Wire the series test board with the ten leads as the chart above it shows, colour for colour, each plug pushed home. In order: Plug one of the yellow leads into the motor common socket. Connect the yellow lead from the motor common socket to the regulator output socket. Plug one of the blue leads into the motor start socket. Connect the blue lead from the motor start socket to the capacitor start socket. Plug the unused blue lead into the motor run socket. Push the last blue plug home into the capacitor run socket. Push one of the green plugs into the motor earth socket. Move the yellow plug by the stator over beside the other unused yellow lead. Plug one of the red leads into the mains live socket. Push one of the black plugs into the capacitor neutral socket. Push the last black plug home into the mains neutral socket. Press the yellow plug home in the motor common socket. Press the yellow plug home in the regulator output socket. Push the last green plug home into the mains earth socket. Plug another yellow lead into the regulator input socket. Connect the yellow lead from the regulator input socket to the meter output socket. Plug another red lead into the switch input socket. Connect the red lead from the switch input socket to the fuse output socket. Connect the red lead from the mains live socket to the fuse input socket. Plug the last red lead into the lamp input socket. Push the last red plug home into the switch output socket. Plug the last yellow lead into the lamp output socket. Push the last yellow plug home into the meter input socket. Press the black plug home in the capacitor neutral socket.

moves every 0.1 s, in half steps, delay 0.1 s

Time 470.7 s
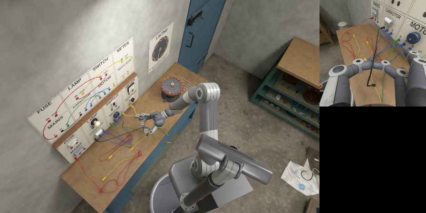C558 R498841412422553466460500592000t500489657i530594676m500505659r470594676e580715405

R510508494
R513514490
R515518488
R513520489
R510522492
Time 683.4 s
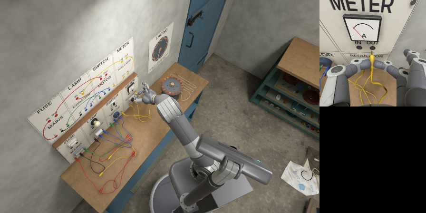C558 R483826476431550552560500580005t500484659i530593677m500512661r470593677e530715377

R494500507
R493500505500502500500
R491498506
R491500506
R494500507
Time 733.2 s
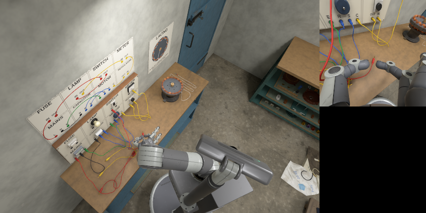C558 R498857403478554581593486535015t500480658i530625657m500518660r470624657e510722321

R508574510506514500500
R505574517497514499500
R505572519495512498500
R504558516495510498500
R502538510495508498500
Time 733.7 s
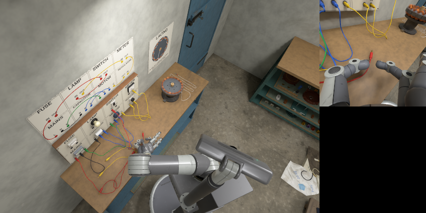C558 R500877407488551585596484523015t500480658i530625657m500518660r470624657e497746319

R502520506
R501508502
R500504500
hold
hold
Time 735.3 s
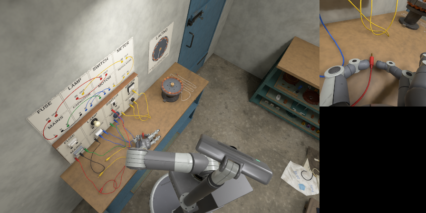C558 R498887420496552585598484514015t500480658i530625657m500518660r470624657e493757330

R500510500
R500506500
Rt500499500
R502504499
hold
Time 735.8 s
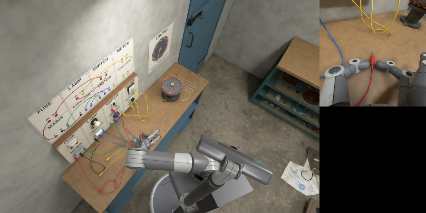C558 R497889420495552585598484515015t500480657i530625657m500518660r470624657e493759331

hold
Rt500504501m500496501
hold
Rt500505500m500495500
Rt500505500m500494500
Rm500494500
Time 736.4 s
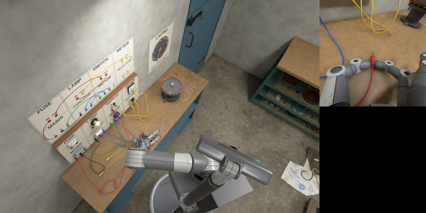C558 R497889420495552585598485515007t500483658i530625657m500513660r470624657e493759331

Rt500499500m500499500
Rt500505496i500497503m500490493r500497503
Rt500510492i500493506m500482487r500493506
Rt500515490i500493506m500476483
R502504499i500492506r500492506
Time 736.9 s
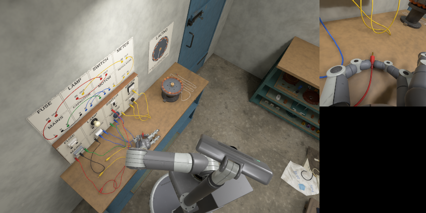C558 R497889420495552585598484515005t500483658i530620661m500512661r470622660e493759331

R502502499t500516491i500492506m500475483r500492506
R502498499t500516490i500492506r500492506
R504492494i500492505r500492506
R509486484i500492505r500492506
R515482468i500492505r500492505
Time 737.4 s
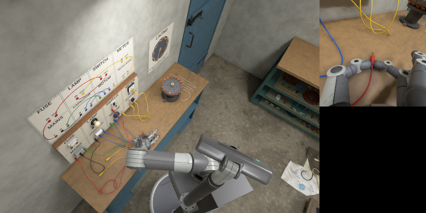C558 R498888419496552585598483515005t500484658i530608669m500512661r470614666e493758330

R524480452t500513492i500492505m500479486r500492505
R529478443t500510494i500491504m500484490r500492505
R531472443t500508495i500494503m500486492r500492505
R527460453500496500500t500510494i500496502m500484490r500492504
R520444469501490502500t500512493i500497501m500481488
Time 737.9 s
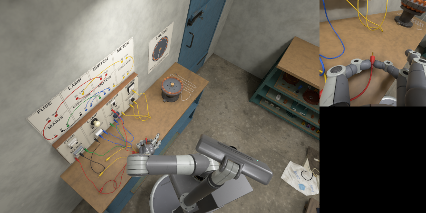C558 R505881405495552585597484516005t500484658i530597676m500512661r470602673e495752320

R509432490501490502500t500513492m500479486
R498424512501488502500t500515491m500477484r500496501
R491422527496488501500t500516490m500475482r500497501
R489426537487490499500t500515491m500477484
R487430539480492497500t500516490m500475482
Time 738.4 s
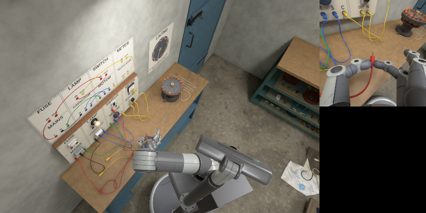C558 R505861406485555582595486527005t500484658i530594676m500512661r470594676e504732320

R487432539474494495500e586388550
R487430537474492495500e593398541
R484428536479490495500e598410543
R482428531487488499500e588430528
R474432517494486502500e573448506
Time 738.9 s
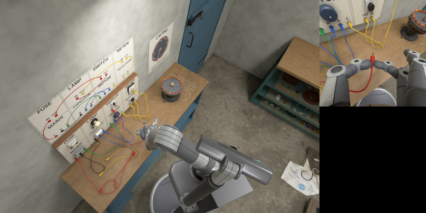C558 R501842416481571568592489537005t500484658i530594676m500512661r470594676e527703335

R462442491499486503500e555464487
R452454465501486504500
R445464448504486505500t500513492i500499500m500479486r500499501
R443468436505488507500t500509494i500496502m500484490r500496502
R440470433507486508500t500507495i500498501m500487492r500497501
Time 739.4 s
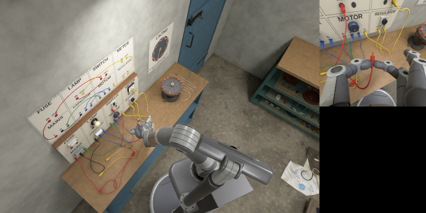C558 R489828409470570564586492550005t500484658i530593677m500512661r470594677e542693331

R440472433510484509500i500500501r500499500
R441472433513484512500t500509495i500502499m500485491r500502499
R442472435517486517500t500508496m500487493
R441474433517486517500t500509495i500501499m500485491
R439478432517484517500t500511493m500483489r500501499
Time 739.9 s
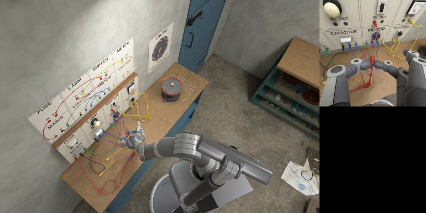C558 R472820390453558567580494560005t500484659i530593677m500512661r470593677e545692322

R433484434515484516500t500513492i500501500m500480487
R428494436507484512500t500514491m500478485r500501500e473520463
R424500437503484507500t500511493i500499501m500483489r500499501
R421504436500484506500i500499500r500499501
R420506439500484504500t500509494m500485491
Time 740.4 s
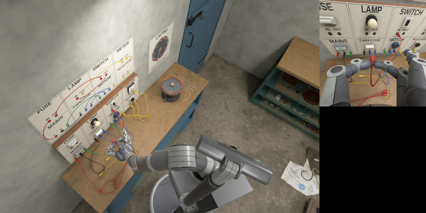C558 R452817371438547563570497571005t500484659i530594677m500512661r470594677e539697313

R420508443500484504500t500509495m500486492
R419510452499486503500t500510494m500484490r500501500
R415512469499488503500t500512492i500501500m500482488
R413514487499492503500t500513491m500479486r500501499
R414516506498494501500t500515490m500477484e456540498
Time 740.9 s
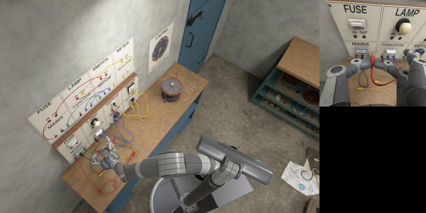C558 R429820358430545555561499579005t500484659i530594677m500512661r470594677e530704308

R420516516t500516489m500475482
R432512524
R444510528m500475483
R456508530
R469506525500498500500
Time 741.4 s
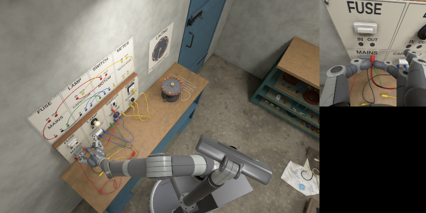C558 R409824363429545554560500580005t500484659i530594677m500512661r470594676e519715309

R481502518
R491500510t500515490m500477484
Rt500512493i500498501m500482489r500497501
R500500500t500508495i500496501m500487492r500496502
Ri500498500m500488493r500498501
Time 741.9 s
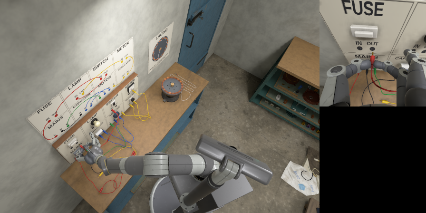C558 R405825366428545553559499581005t500484659i530593677m500512661r470593676e515718311

Ri500501499r500501500
hold
hold
R499500503497500499500
R493498505497500497500
R490498506495500493500
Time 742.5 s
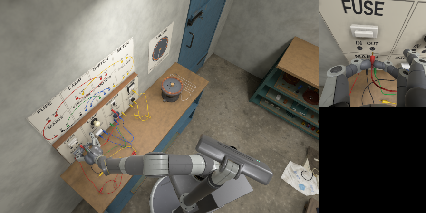C558 R405825366428546553559500581005t500484659i530593677m500512661r470593677e515718311

R491498504495500493500
R491498504497500497500
R493500505i500502500r500501499
R494500507
R494498507501500504500
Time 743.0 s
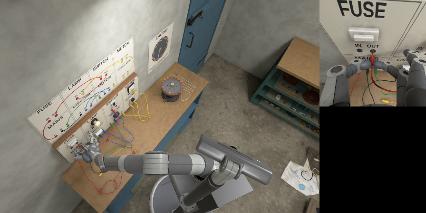C558 R402825368430550551559500580005t500484659i530594676m500512661r470593677e515718312

R497498503509500512500
R501500502516500519500
R500498500518500523500m500487492
R500498500518500525500t500509495m500486492
R501498502518500525500t500511494m500483490r500501500
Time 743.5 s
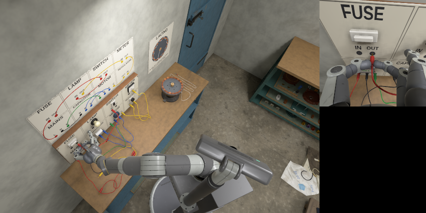C558 R402824369425536555559500581005t500484658i530595676m500512661r470594676e512722311

R501500502518500525500t500512493m500481488
R499498503518500525500t500511493i500499500m500483489r500499501
R499498503517500521500t500512493m500481488r500499501
R499500503510500513500t500514492m500479486
R499500503t500515490m500476484
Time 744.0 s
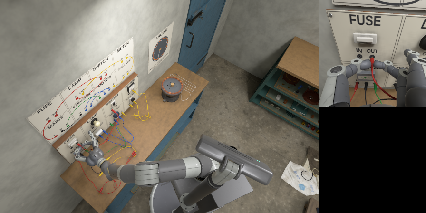C558 R402823369420509559559500581005t500484658i530594677m500512661r470594676e506734305

Rt500516490m500475483
hold
hold
hold
R494498507499500496500
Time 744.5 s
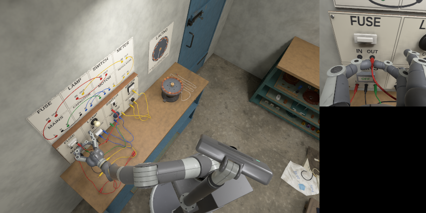C558 R402823369419507559559500581005t500484658i530594677m500512661r470594677e505735305

R487498511496500495500
R484498515495500493500
R484498513495500493500
R482498515495500493500
R479500519495500493500
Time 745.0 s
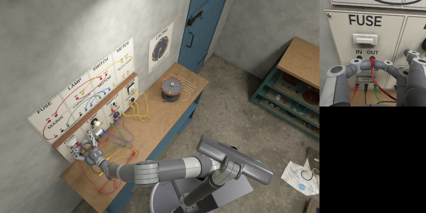C558 R400823369419512558559500581005t500484658i530594677m500512660r470594677e506733307

R482500515
hold
hold
R489500511t500508495m500486492
R490500508t500501500m500499500
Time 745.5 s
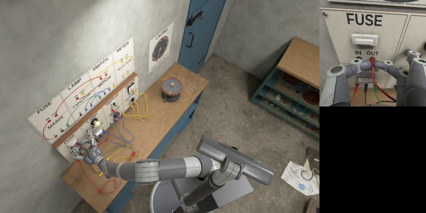C558 R399823370420515558559500581005t500484658i530594676m500512660r470594677e506732308

R496500506t500498500m500501500
R500500504t500497500m500503500
R501500502t500495500m500504500
R504500500t500494500i500507497m500506500r500509496
R510498494t500496500i500515493r500517491
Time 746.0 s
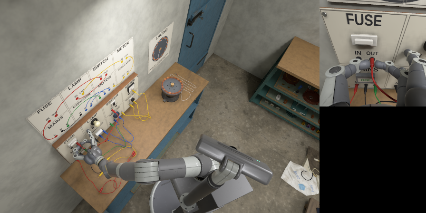C558 R399823371420515558559500581012t500481658i530594676m500515660r470594677e506732308

R517494489t500499500i500524486r500518489e510488487
R528488478i500517489r500515490
R540486469i500511492r500514490
R550486463500502500500i500508493r500511491
R559488458
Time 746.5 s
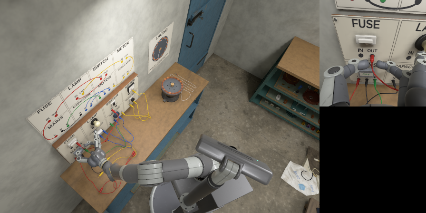C558 R407821365420516558558500581018t500478658i530619662m500519660r470619662e510727305

R563488452500498500500i500504496
R561490453499494498500r500502498
R550490459499486496500i500502499
R538490466500478494500
R526490473499470492500
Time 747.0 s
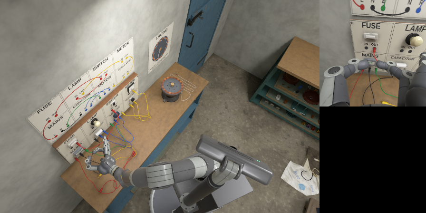C558 R422818352416518551552499586018t500478658i530624657m500519660r470624657e519717301

R519488477498466490500
R517488478497466488500
R519488477497464488500e530460544
R518492476497464488500
R517498476499464487500
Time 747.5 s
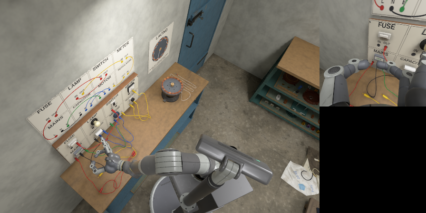C558 R428815345406527522522497597018t500479658i530625657m500519660r470625657e527706310

R517508478502464488500
R520518479503464490500
R517522478505462490500
R517526478506462487500e493502526
R518526480506464487500e491504521
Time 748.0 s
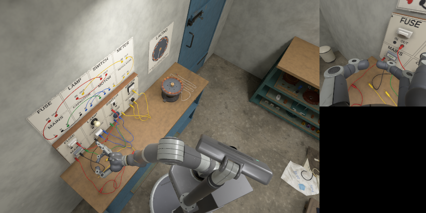C558 R433819337407537492488493599018t500479658i530625657m500519660r470625657e529702321

R518526480506464489500e487506522
R515526479507464491500
R512528482507464491500
R509528484507464491500
R507526484510464492500
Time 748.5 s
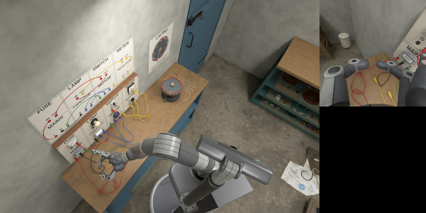C558 R437826331419546465456489589018t500479658i530625657m500519660r470625657e525704326

R507526484510464492500e479520506
R507526484510464492500e477524501
R504530483508466493500
R500534485508468493500
R494544485509472494500
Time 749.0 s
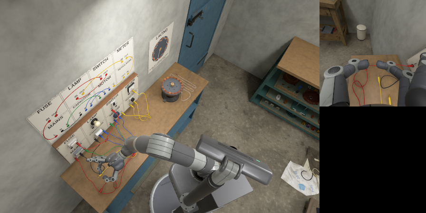C558 R439834326437555445428486568018t500479658i530625657m500519660r470625657e519710328

R486556486507478495500
R478568487503484497500e451560496
R475574491504490499500e450568494
R479576491504492499500e457566500
R485574495502494499500e462564506
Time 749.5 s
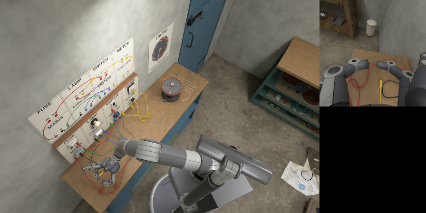C558 R435852322450560438417486554018t500479658i530625657m500519660r470625657e507725328

R494570502e468558506
R502566506503498501500
R508560510
R509554512
R509548512500502500500
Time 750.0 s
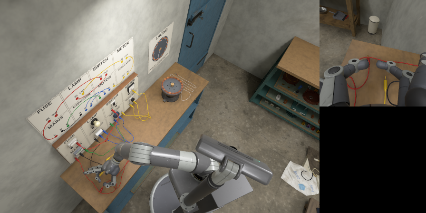C558 R434871323452561437415485550018t500479658i530625657m500519660r470625657e499741331

R509542512e487536510
R506528509e491526504
R502516506e494516502
R503508501
hold
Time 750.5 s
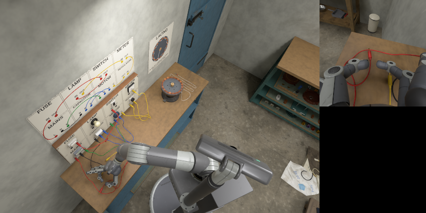C558 R436880325452561437415485551018t500479658i530625657m500519660r470625657e495749334

hold
hold
R498504494500498500500
R493510488500496500500
R488516475500494500500
R485522467500492500500
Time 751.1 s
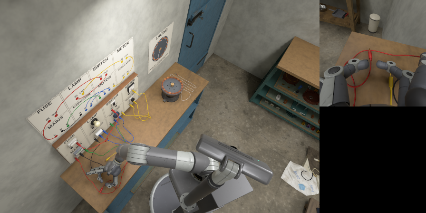C558 R435881324452561437415485550018t500479658i530625657m500519660r470625657e495750333

R484524470500492500500
R488524479500494500500
R493522488
R498518494e496518491
R499512498
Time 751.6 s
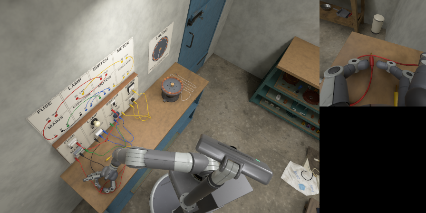C558 R431887317457561434412485544018t500479658i530625657m500519660r470625657e493757331

R500506500
R501504502
hold
hold
Rt500505500m500495500
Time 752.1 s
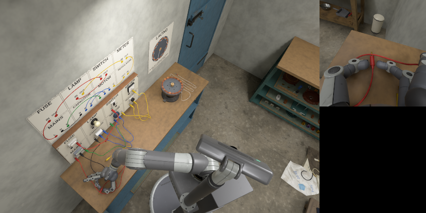C558 R431889316456561434412485545017t500479658i530625657m500519660r470625657e493759330

hold
Rm500495500
Rt500504500m500495500
Rm500495500
Rt500504500m500500499
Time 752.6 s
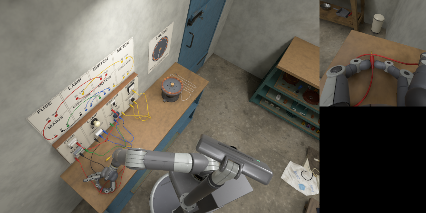C558 R431889317456561434412486545007t500483658i530625657m500513661r470625657e493759330

Rt500502498i500499501m500495497r500499501
R500502500t500507494i500494505m500486491r500496504
Rt500512491i500493506m500477485r500493506
Rt500514491i500492506m500476484r500493506
R503500501t500515491i500492506m500475484r500492506
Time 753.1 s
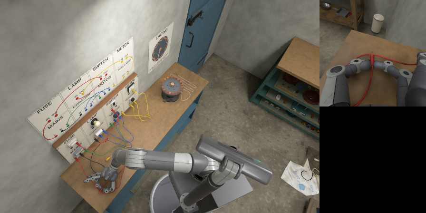C558 R431889317456561434412485545006t500484658i530619662m500512660r470622659e493759330

R503496501t500516490i500492506r500492506
R505492507i500492505r500492506
R508488514i500492505r500492506
R511486522i500492505r500492505
R514486529t500515490i500492505m500478485r500492505
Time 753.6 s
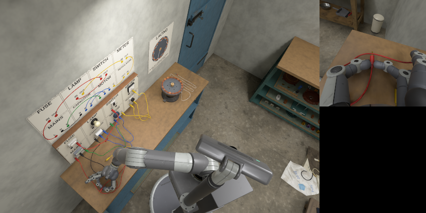C558 R433887319456561434412485545005t500484658i530607670m500512660r470612667e493757331

R515482528t500511493i500492505m500483490r500492505
R514472525t500508495i500492504m500488493r500492505
R510460520i500495502r500492505
R508448514r500492504e512458497
R506450510i500498500e512460493
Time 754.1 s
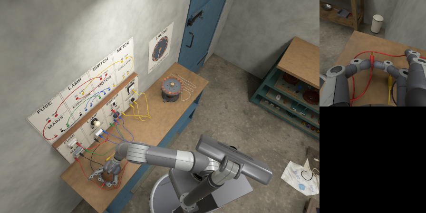C558 R436879326456561434412485545005t500484658i530596676m500512660r470600674e495751335

R502462506m500487493
R501480504m500488493r500497501
R501490502
Rr500499500
hold
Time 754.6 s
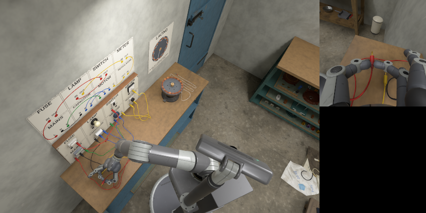C558 R437872327456561434412485545005t500484658i530594676m500512660r470594677e497744334

hold
hold
hold
hold
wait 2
R499494498498504501500
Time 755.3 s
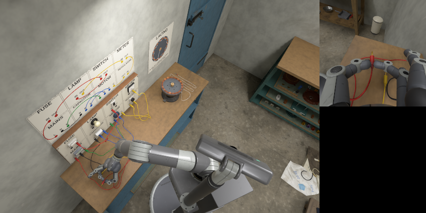C558 R437872327456561434412485545005t500484658i530594676m500512660r470594676e497744334

R500486496499510503500
R501476491498518505500
R499466486495526509500
R500462483493530509500e519460488
R500460483493532509500e520460486
